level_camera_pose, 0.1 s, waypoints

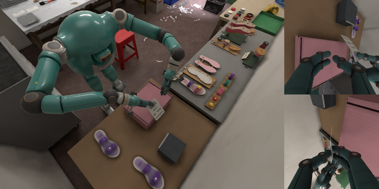R 58 667 327, 85 52 8, -50 77 39, 0, tips 0 -8 144, 12 5 146, -12 4 146. L 137 682 416, -28 77 -57, -45 -63 -63, 4, tips 0 11 145, 12 -10 146, -12 -10 147. Base. Camera 1627, 1 86 51, 100 -1 0
R515667332585552508450577539000t500500500i500500500m500500500 L534670354472577443455437437004t500500500i500500500m500500500 B500500500

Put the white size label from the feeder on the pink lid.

R512668345585552508449577540001t500509496i500490495m500490495
